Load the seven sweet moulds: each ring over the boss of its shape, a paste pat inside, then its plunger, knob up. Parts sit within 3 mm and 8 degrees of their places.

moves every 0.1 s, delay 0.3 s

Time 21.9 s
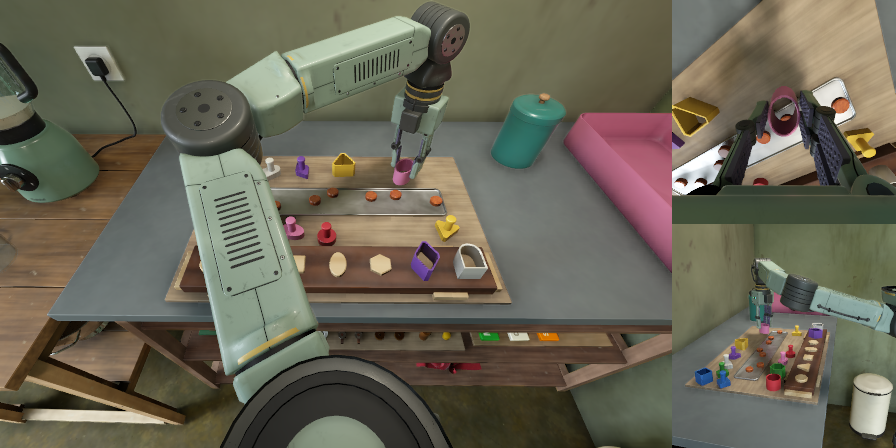C550 R533599374500600501586501449037e456549323 E500550

R470495454498487500500
R469495453499486500500
R469494453499486500500
R469494452499486500500
R471496455499487500500
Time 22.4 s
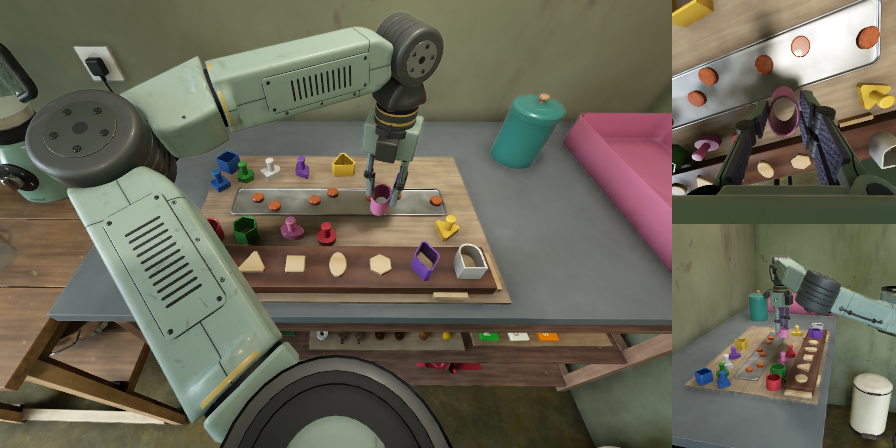C550 R518596350500600501596500471037e436544306 E500550

R473500458499488500500
R478504465498490500500
R484509476498493500500e485508477
R492509487499496500500e492508489
hold
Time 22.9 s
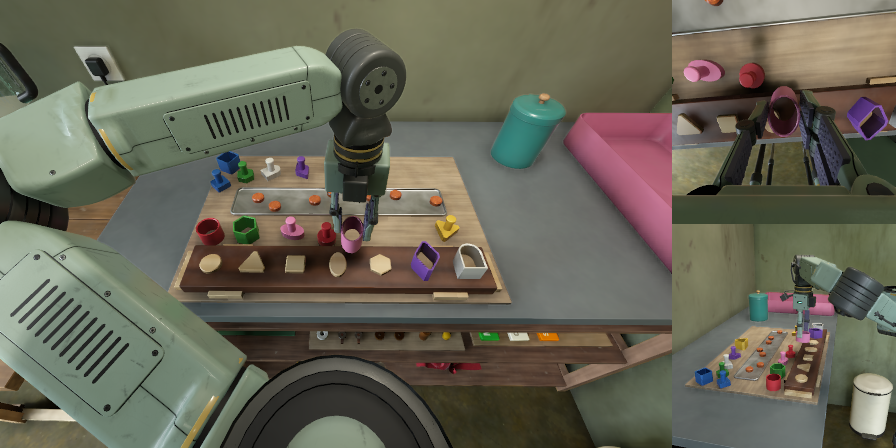C550 R504595329500600501600500492037e424542287 E500550

R499501499
hold
hold
hold
hold
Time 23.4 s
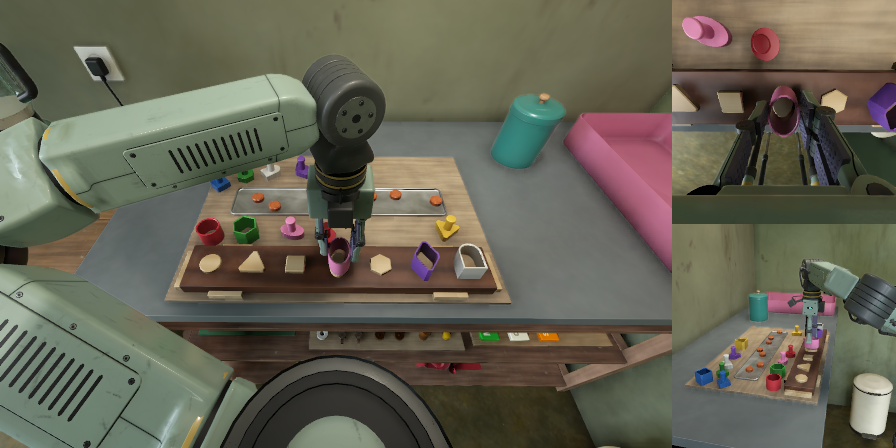C550 R500597322500600500600500499037e420545280 E500550

hold
R499501500
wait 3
R500502500
R499505500500499500500
R499507500
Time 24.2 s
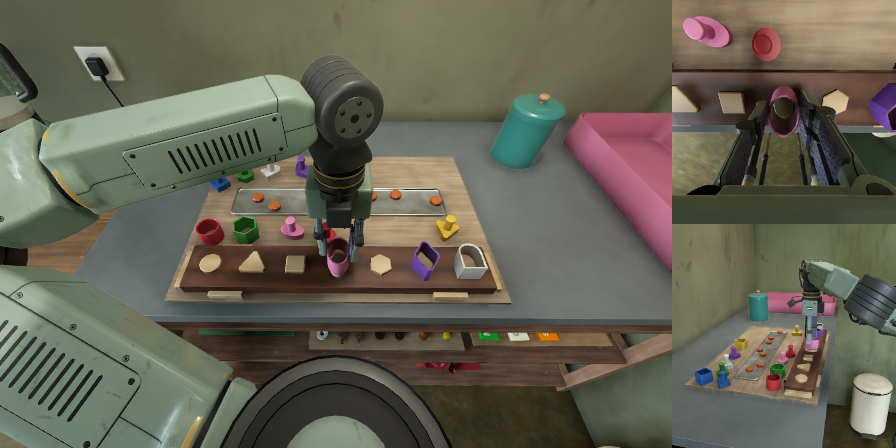C550 R499598322500600500600500499037e419545280 E500550

R500507500
R500505500
R500503500
hold
hold
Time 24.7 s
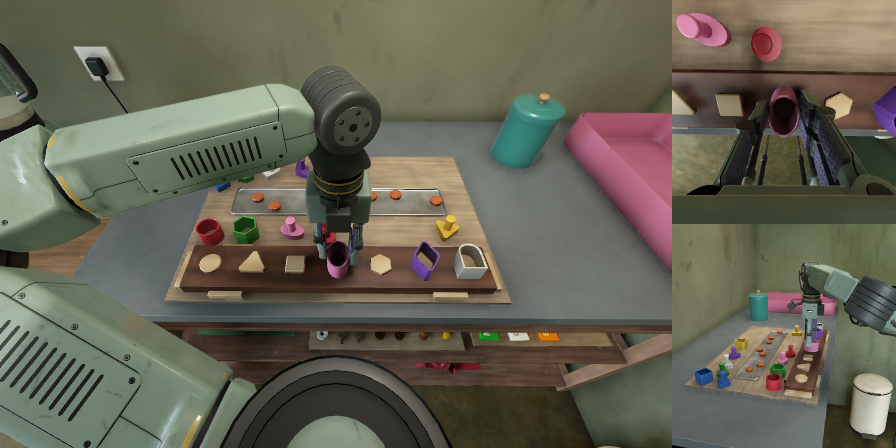C550 R499601322500600500600500500037e419546280 E500550

hold
R500500500500500500509
hold
hold
hold
R500496500
